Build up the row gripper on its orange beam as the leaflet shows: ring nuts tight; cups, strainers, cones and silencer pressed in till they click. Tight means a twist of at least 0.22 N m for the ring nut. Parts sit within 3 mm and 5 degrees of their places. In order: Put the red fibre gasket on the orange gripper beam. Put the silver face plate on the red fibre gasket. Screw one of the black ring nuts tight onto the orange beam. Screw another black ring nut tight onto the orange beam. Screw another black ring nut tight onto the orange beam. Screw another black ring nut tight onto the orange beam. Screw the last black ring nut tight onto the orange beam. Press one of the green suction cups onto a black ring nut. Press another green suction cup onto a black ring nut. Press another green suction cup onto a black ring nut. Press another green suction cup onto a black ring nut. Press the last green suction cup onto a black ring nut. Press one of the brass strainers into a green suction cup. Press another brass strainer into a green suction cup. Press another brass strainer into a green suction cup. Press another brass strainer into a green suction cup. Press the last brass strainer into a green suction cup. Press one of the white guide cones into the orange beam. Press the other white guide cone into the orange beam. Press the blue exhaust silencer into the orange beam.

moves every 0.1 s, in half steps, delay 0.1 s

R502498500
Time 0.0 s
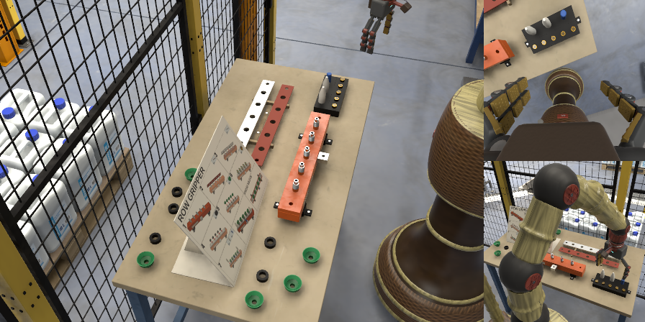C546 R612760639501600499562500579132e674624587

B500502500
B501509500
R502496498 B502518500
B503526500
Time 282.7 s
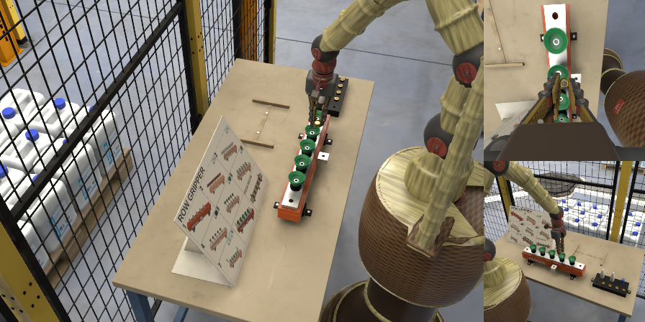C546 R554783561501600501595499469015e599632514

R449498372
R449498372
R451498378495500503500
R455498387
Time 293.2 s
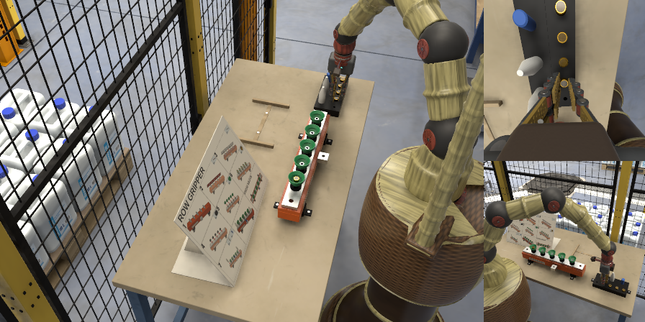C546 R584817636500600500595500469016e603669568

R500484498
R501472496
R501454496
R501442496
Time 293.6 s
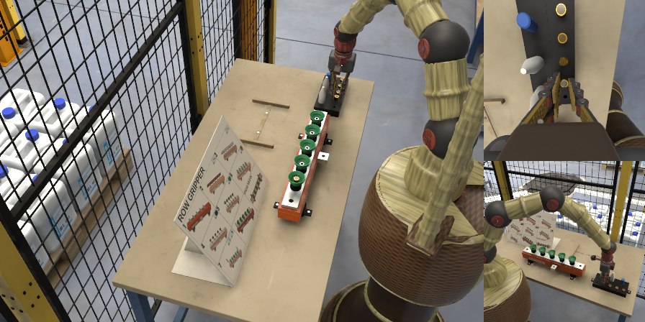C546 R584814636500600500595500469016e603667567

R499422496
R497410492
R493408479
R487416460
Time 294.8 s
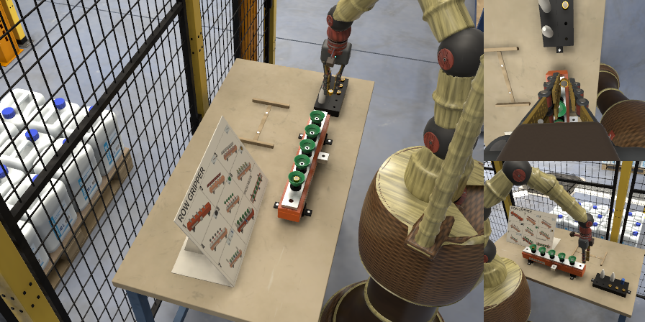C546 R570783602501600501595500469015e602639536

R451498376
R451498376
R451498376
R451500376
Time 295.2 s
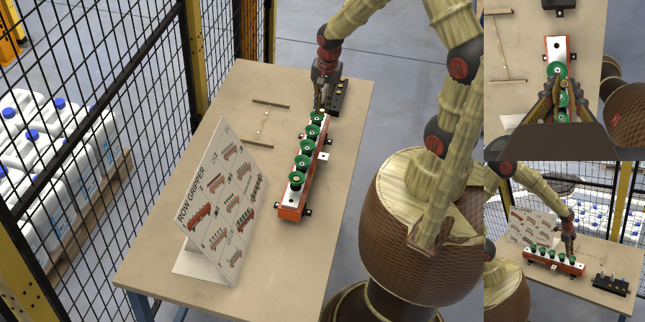C546 R560783577501600502595499469015e600634522

R451500376
R451498378495500503500
R454498384
R458498395
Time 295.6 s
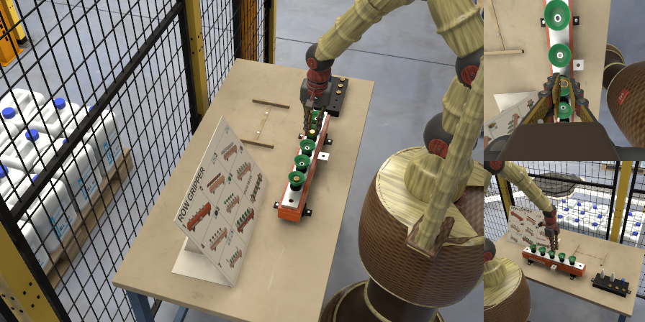C546 R549783551501600501595500469016e598631509

R466498412
R473498432
R482498453
R490498470
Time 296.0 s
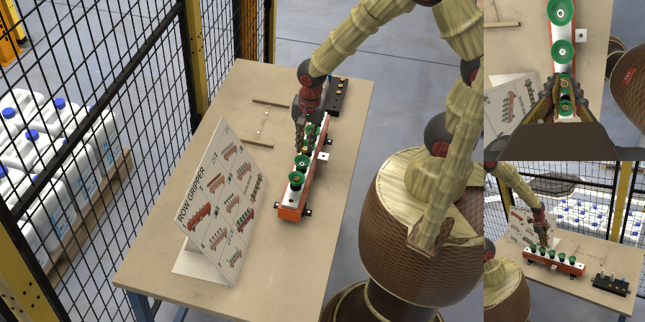C546 R543783535501600501595500469016e597630502

hold
R501498496
hold
hold
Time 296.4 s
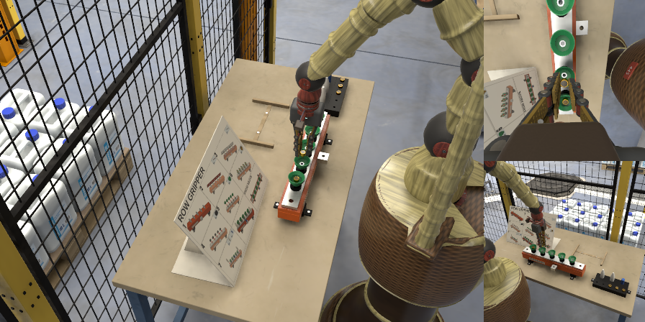C546 R541783531500600500595500469015e596630501

hold
hold
R504498503
R506498503
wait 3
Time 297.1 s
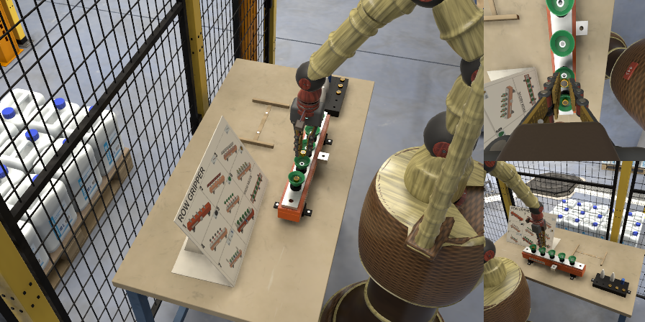C546 R541784532500600500595500469015e596630501

R502510500
R502522500
R502528500
R500522502
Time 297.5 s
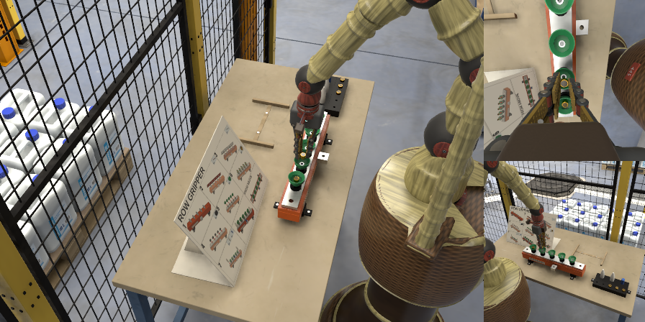C546 R541787532500600500595500469015e594631502

R502518500
R504514499
R504506499
R504500501
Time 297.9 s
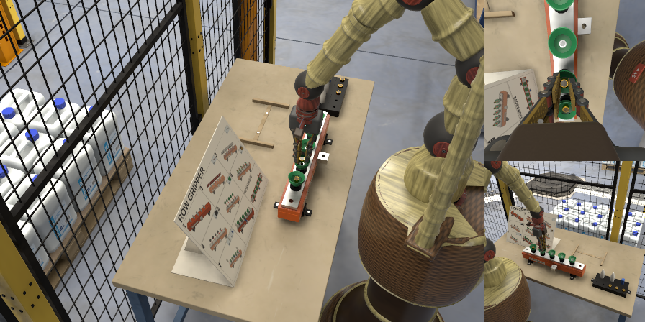C546 R541791532500600500595500469015e591633504

hold
hold
R502498500500500500511
hold
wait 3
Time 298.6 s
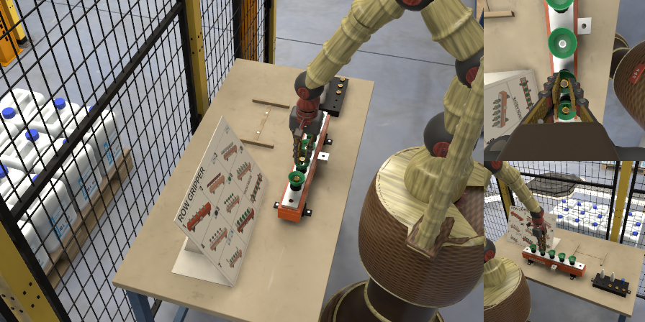C546 R541791532500600500595500469015e591634504

hold
hold
hold
R502498500
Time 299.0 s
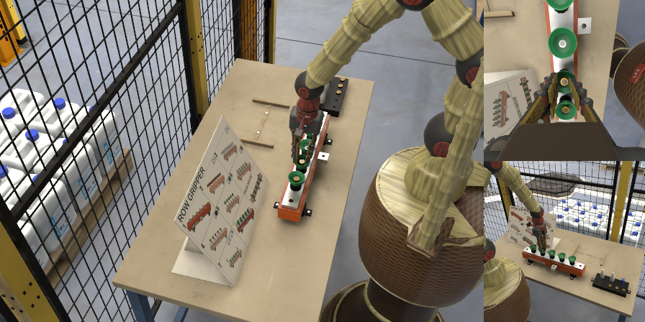C546 R541791532500600500595500469026e591634504

R495492503
R489488505
R481492507
R481502507
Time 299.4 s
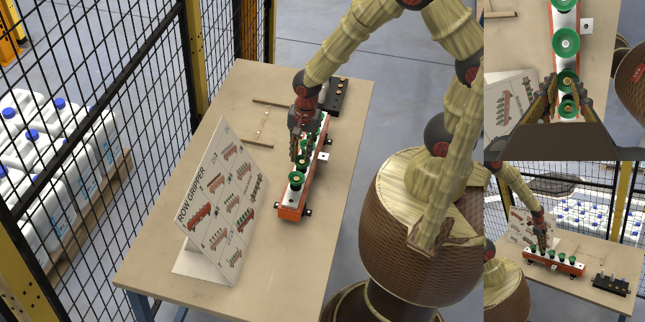C546 R539790532500600500595500469027e591633504

R487510504
R498516502
R504518501
R504516501
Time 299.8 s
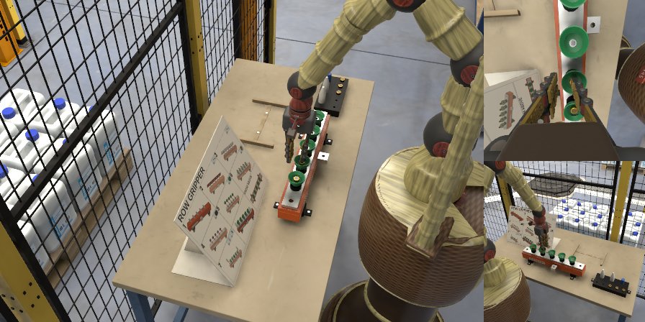C546 R537793533501600500595499469027e587635505

R504516501
hold
R502516500
hold
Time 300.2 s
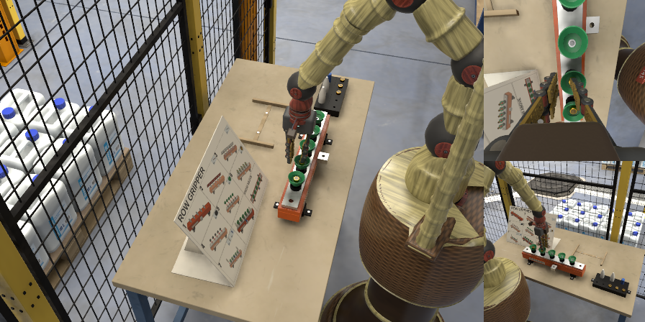C546 R537793533501600499595498469027e586636506

R502514500
R502500500
R505484505
R516470527
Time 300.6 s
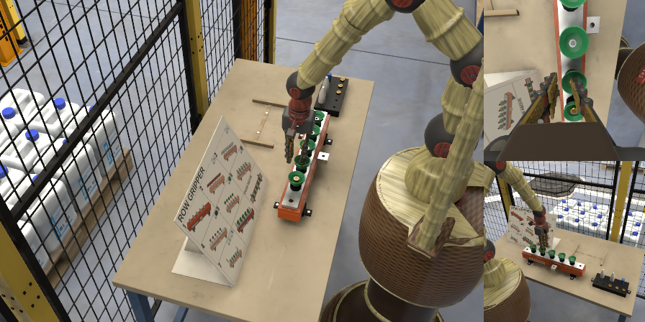C546 R536793533502600499595498469027e586636506

R529462551
R542474575
R544488589
R543496595
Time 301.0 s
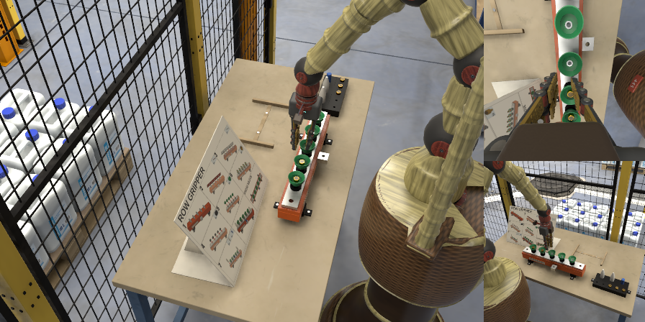C546 R542787545500600499595500469027e592633508

R541496595
R543496593
R545496593
R545496593
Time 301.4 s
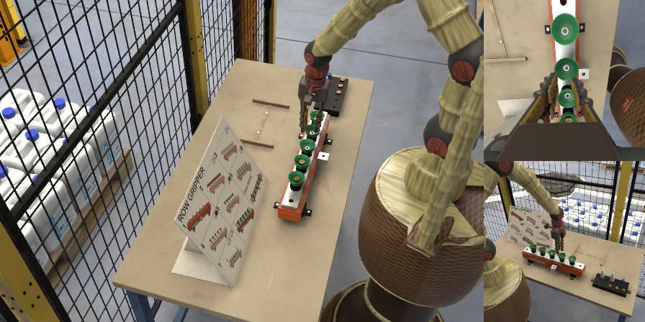C546 R551787565499600499595500469027e595634517

R545494595
R546494601
R550496606504500499500
R553496610
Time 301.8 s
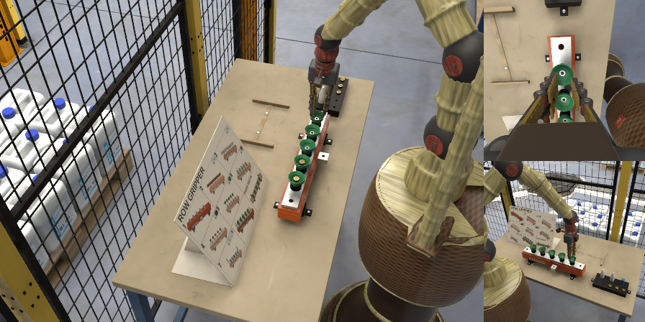C546 R560787585499600499595500469027e597637527

R554496617
R556494621
R556496621
R554500619
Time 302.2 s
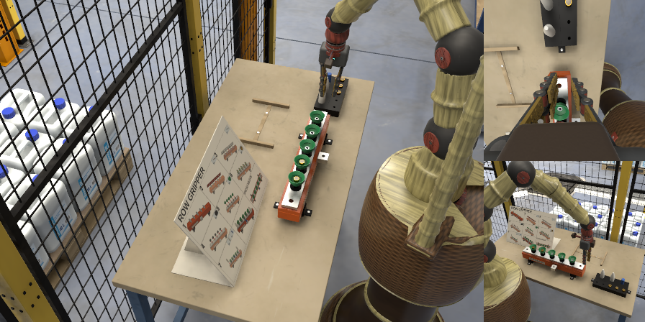C546 R571786610499600499595501469027e601642539

R553506614
R550520606
R543536595
R536552578
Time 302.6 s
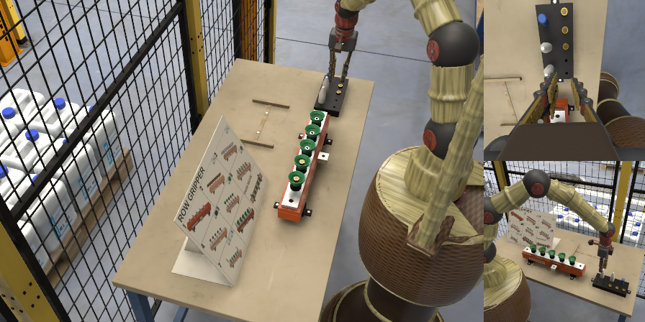C546 R582790633499600499595500469027e605651554

R526560560
R519562539
R511556524
R505542511
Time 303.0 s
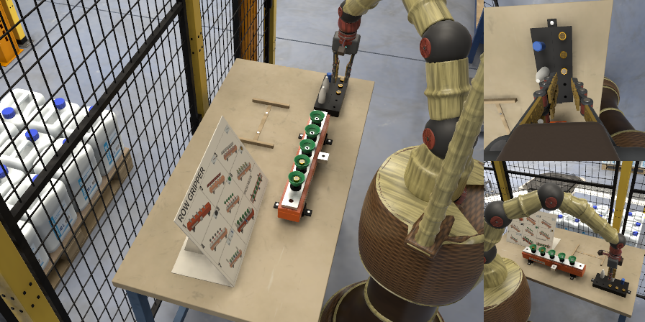C546 R587801644499600499595500469027e606663566

R502528502
R500512498
hold
hold
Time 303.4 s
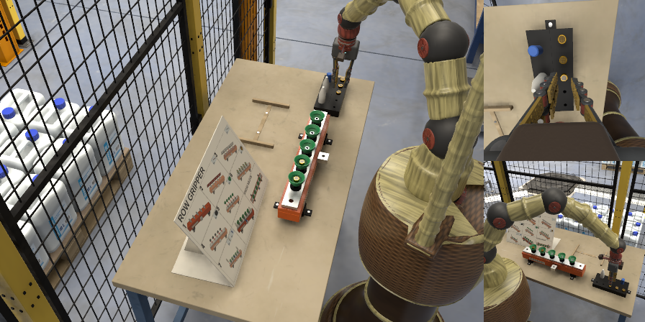C546 R588809646500600500595500469027e606668570

hold
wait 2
R499496496
hold
R499496496
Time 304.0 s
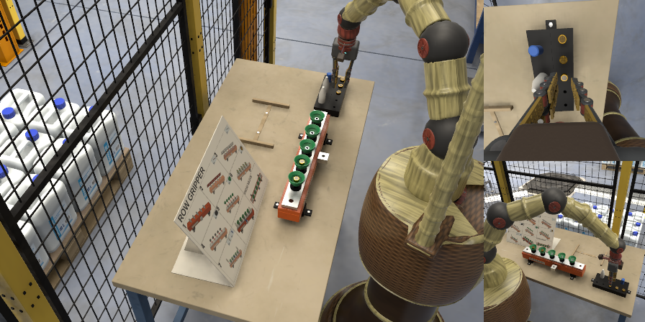C546 R587808646500600500595500469027e606668569

hold
hold
R500508498
R500518498
R501528496
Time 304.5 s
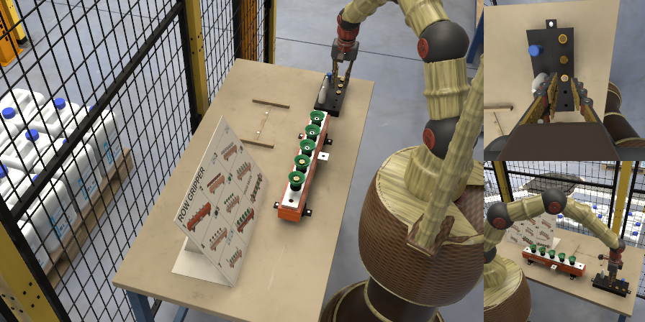C546 R587810646500600500595500469027e605668570

R500528498
R501526496
R500516498
R500506498
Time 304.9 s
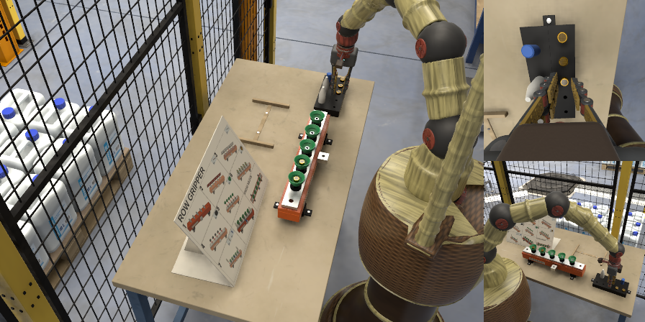C546 R587816646500600500595500469027e605672572

hold
hold
R501496496500500500481
hold
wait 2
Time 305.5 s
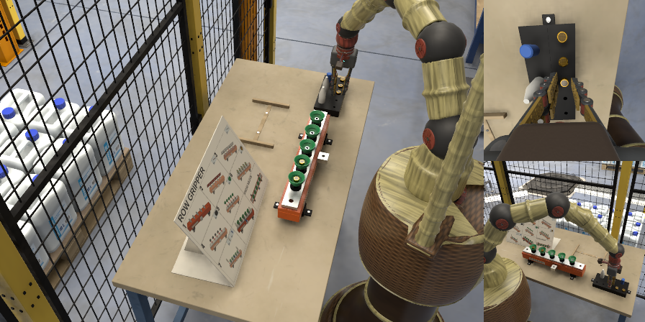C546 R587817646500600500595500469027e605673572

hold
hold
hold
hold
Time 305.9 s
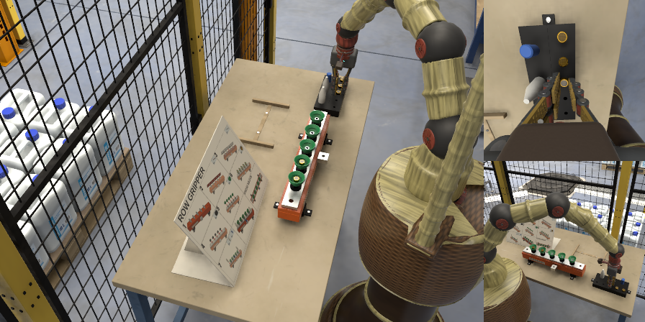C546 R587817646500600500595500469016e605673572

hold
hold
hold
hold
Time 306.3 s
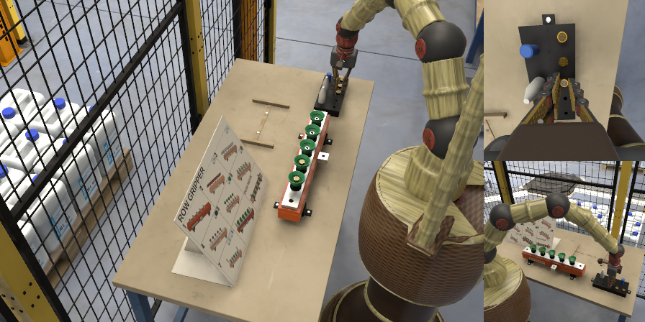C546 R587817646500600500595500469016e605673572

R500484498
R500470498
R500452498
R499440494
R496424485
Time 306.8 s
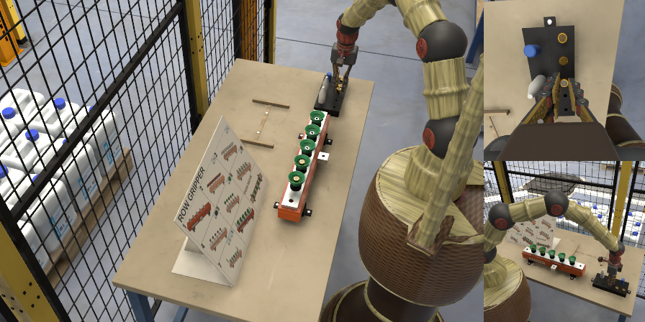C546 R587814646500600500595500469016e605670571

R492414473
R484418455
R474432438
R469448421
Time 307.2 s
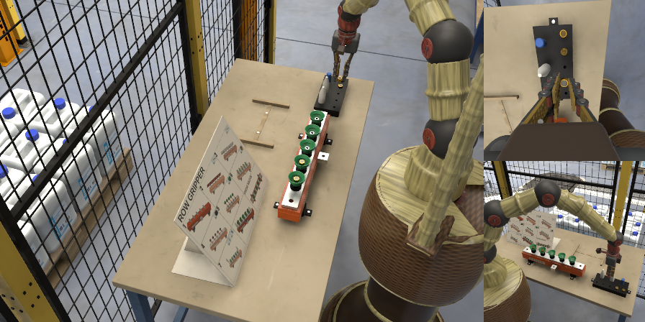C546 R585796641499600501595501469016e606658562

R464462412
R462474408
R461480404
R458482395
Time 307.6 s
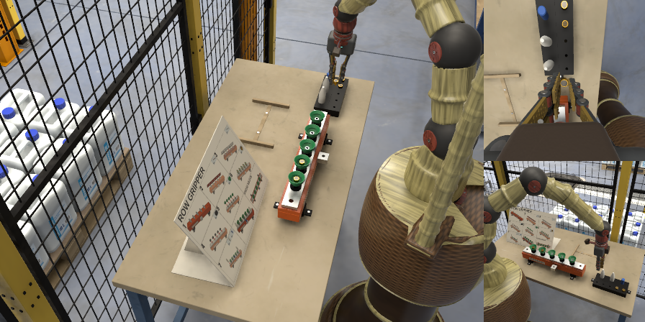C546 R578788624500600501595500469016e604648549

R455482389
R452482380
R451482378
R449482376
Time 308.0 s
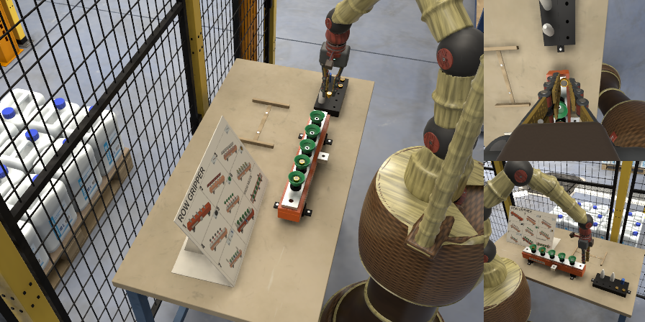C546 R569785602500600501595500469016e601639535

R449484374
R449484374
R451486378
R453492386
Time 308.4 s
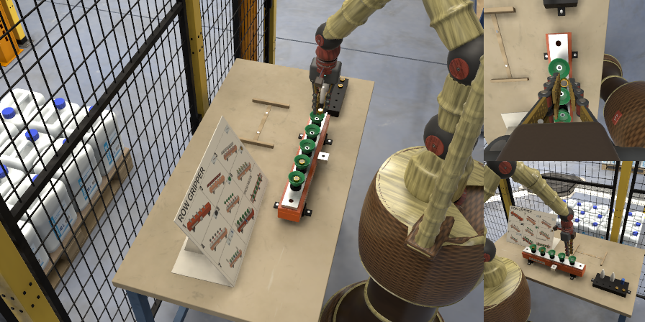C546 R558782576501600502595500469016e600633519

R460498399
R467504419
R474506438
R485508460
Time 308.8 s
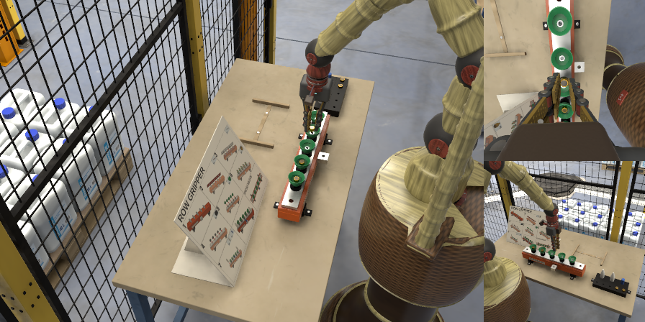C546 R549781555501600501595500469016e598631509

R493508479
R497504492498500502500
R500500498
hold
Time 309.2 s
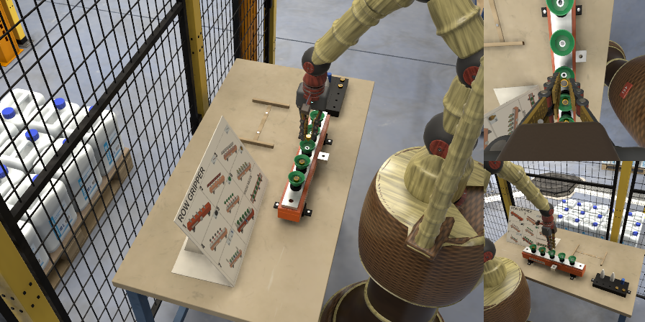C546 R547783549500600500595500469016e597631508

hold
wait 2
R504498501
R506498503
hold
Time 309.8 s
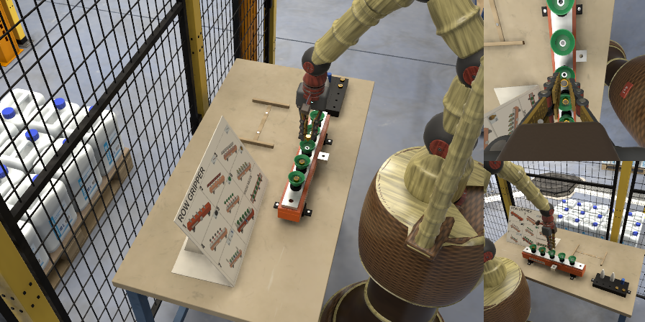C546 R547783549500600500595500469016e597631508

hold
hold
R500510498
R500524498
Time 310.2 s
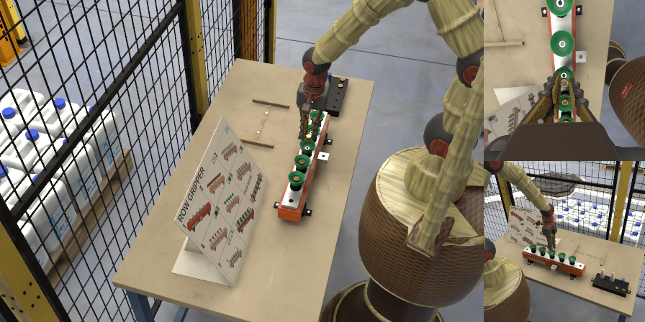C546 R547784549500600500595500469016e597631508

R500528500
R502524500
R502518500
R504514501
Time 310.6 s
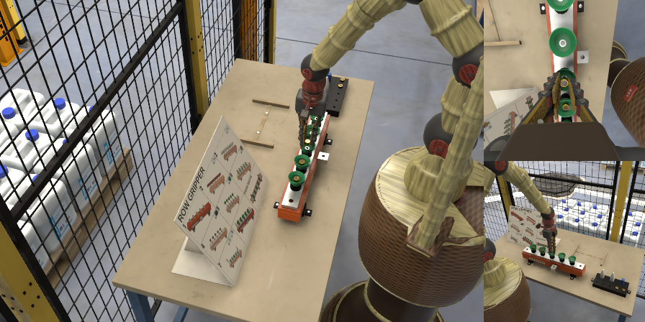C546 R547790549500600500595500469016e594634511

hold
hold
hold
R502498498500500500511
hold
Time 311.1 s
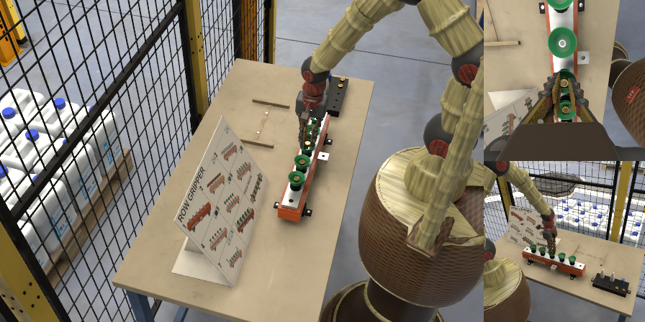C546 R547791549500600500595500469016e592635512

hold
hold
hold
hold
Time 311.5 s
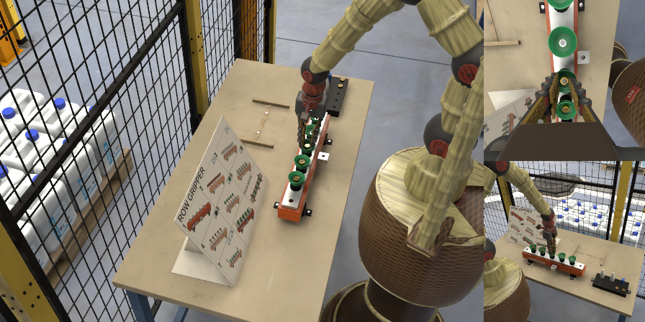C546 R547791549500600500595500469026e592635511

R500496502
R491490505
R483488506
R481496507
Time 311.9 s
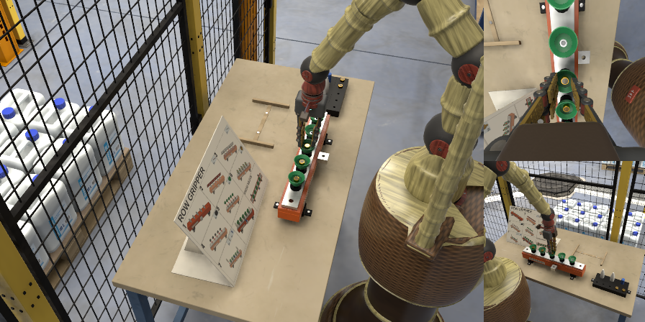C546 R546791549500600500595500469027e592635512

R485506506
R491514505
R500518500
R504518499
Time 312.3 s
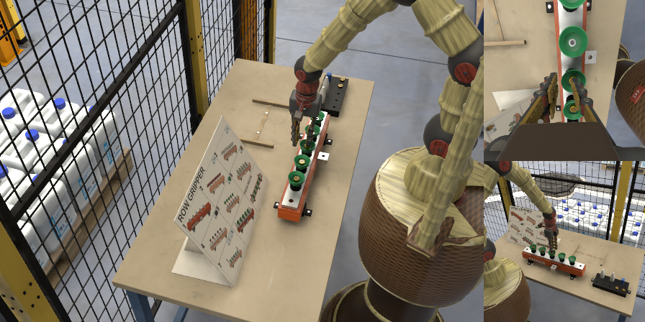C546 R542792551500600500595500469027e589636513

R504516499
hold
R502516500
hold
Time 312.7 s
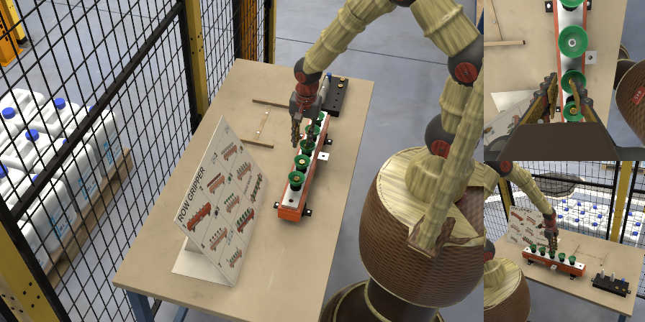C546 R542793551501600500595499469027e588637514

hold
R502498500
R505482505
R518470529
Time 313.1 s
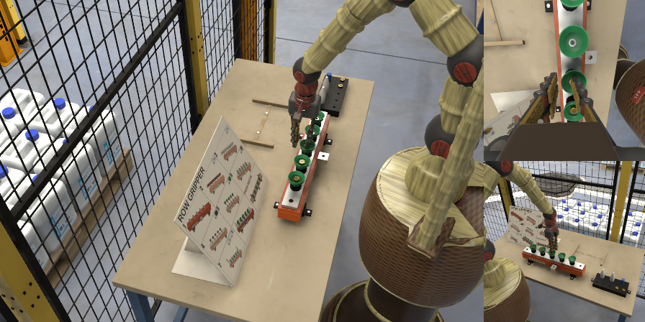C546 R542793551502600500595498469027e588637514

R533464555
R541474579
R546486591
R545496597
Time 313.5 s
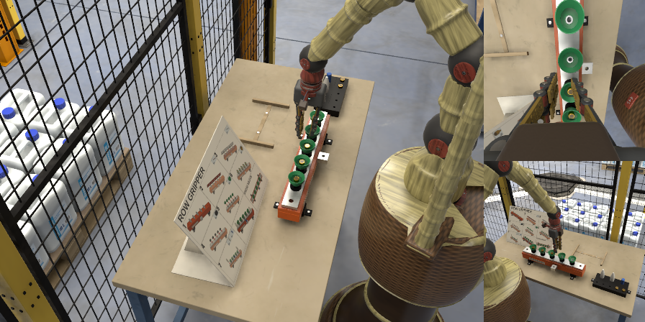C546 R547787561500600500595500469027e593635516

R545496597
R547496595
R547494595
R547496595
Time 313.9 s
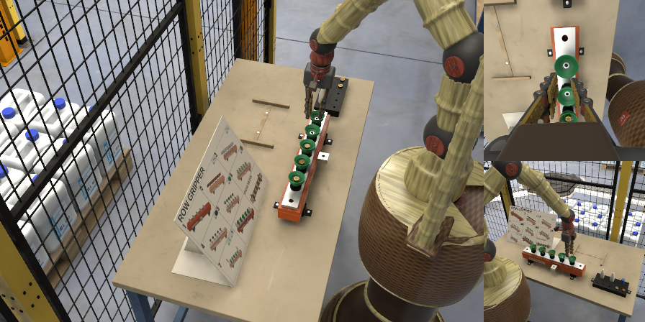C546 R556787581499600499595500469027e596637526

R547496597
R550494604
R551494612
R556494617
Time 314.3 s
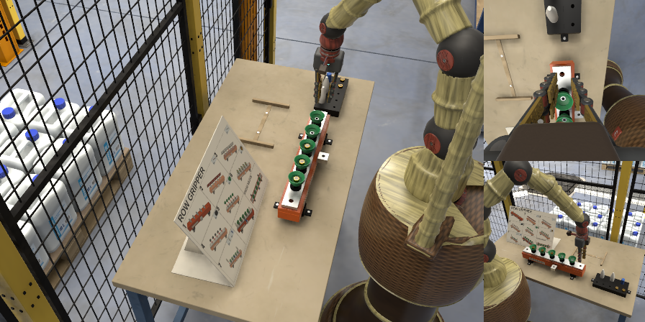C546 R566787602499600499595500469027e599641537

R558496621
R558498621
R556504619
R551516610
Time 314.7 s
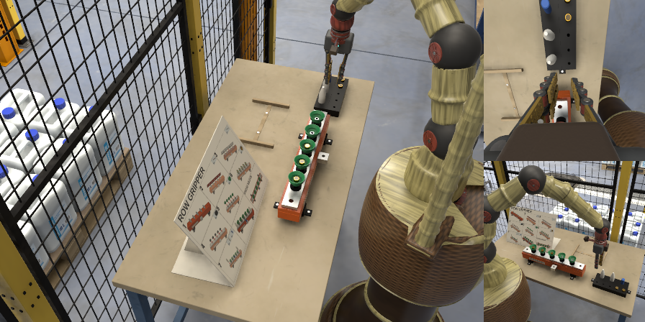C546 R578787627499600499595500469027e604649552

R547532599
R539550582
R530560563
R520562543504500499500
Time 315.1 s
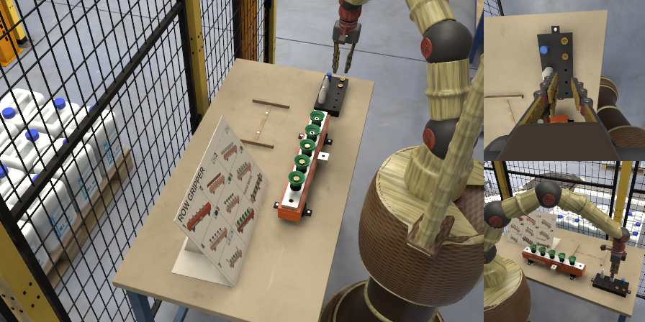C546 R587792647499600499595500469027e607662567

R513558526
R507546509
R502530500
R498514498
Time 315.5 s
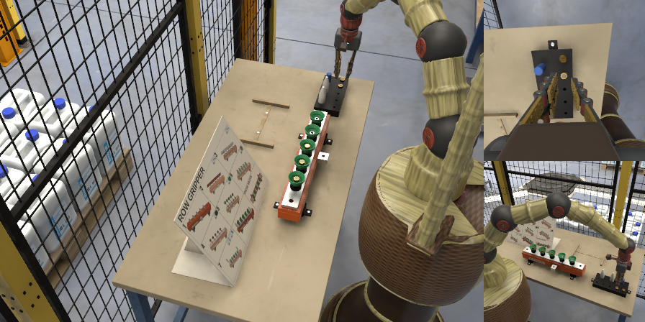C546 R591806656500600499595500469027e608672574

hold
hold
hold
hold
hold
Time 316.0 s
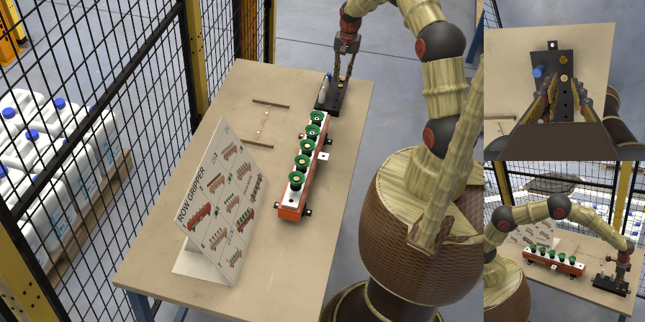C546 R591809656500600500595500469027e607673575

R499494496
R499494494
hold
hold
hold
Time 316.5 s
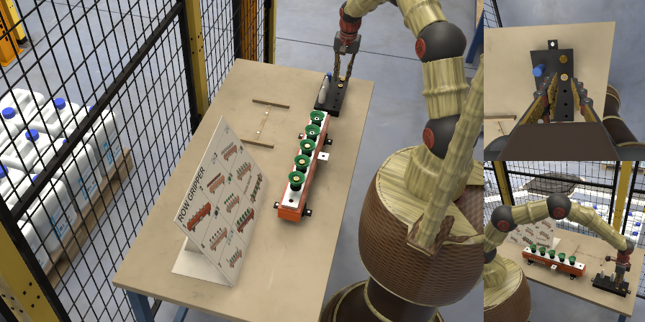C546 R590808656500600500595500469027e607673574

R500508498
R500520498
R500530498
R500528500
R500524498
